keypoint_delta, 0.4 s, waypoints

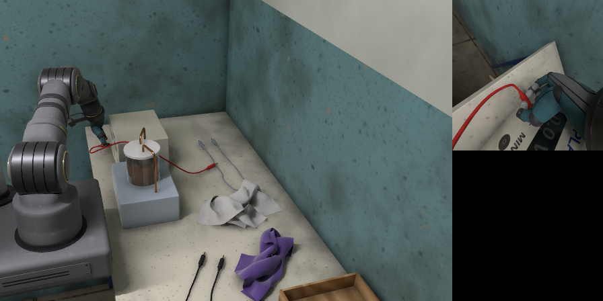R -368 807 1405, 43 87 -25, -29 39 87, 5, tips 15 27 91, 16 50 92, 5 37 52. Base. Camera 836, 2 50 87, 100 -4 0

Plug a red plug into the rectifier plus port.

R485502494502497496499501504t499498500i499505500m500498506 B500500500
